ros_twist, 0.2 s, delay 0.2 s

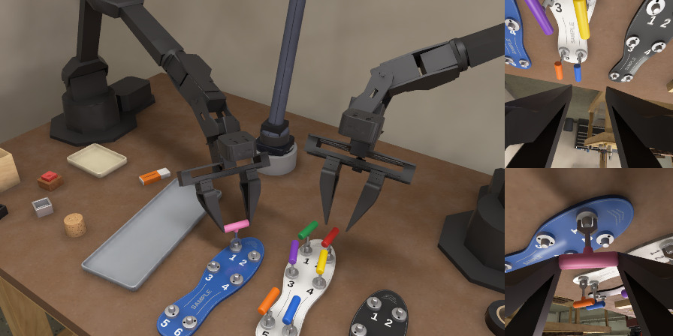R 281 65 66, 35 44 -83, -79 61 -1, 44. L 289 235 147, 63 -2 -77, -5 100 -6, 28. Camera 783 356 564, -74 -38 -56, -47 88 1

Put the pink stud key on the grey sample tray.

right_twist: {linear: {x: 0.000, y: 0.001, z: 0.015}, angular: {x: 0.02, y: 0.00, z: 0.00}}
right_gripper: {position: 0.034}
left_twist: {linear: {x: 0.000, y: 0.000, z: 0.000}, angular: {x: 0.00, y: 0.00, z: 0.00}}
left_gripper: {position: 0.028}
